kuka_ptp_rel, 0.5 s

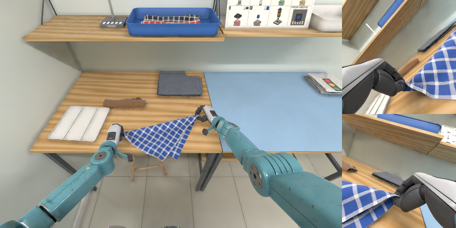R joints 43 2 -9 23 -62 20 86, 659 -143 832, 43 43 -79, 88 0 48, 1, tips 16 42 122, 21 56 123, 4 60 124. L joints 13 24 -35 81 -52 -32 88, 546 245 833, 56 6 -82, -82 -8 -57, 0, tips 15 -43 123, 21 -54 125, 4 -53 124. Torso joints 404. Base. Head 0 48. Camera 117 0 1458, 66 0 -75, 0 -100 0

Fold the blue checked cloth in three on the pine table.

R: PTP_REL {A1 -3.33, A2 3.61, A3 -9.68, A4 10.66, A5 -5.00, A6 -4.79, A7 15.70}
R: GRIP(0.0)
L: PTP_REL {A1 0.19, A2 1.65, A3 -0.79, A4 3.35, A5 3.47, A6 -1.98, A7 -2.49}
SET_torso({t1 -10.2})
